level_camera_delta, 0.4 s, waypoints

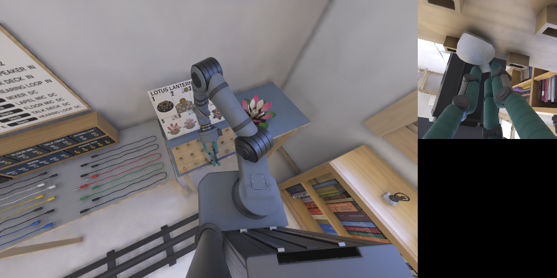R 44 741 256, 27 66 -69, 29 63 72, 17. Base. Head -4 61. Camera 759, 0 88 48, 100 0 0

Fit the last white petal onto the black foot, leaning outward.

R517455540501503499496 B500500500 E499500
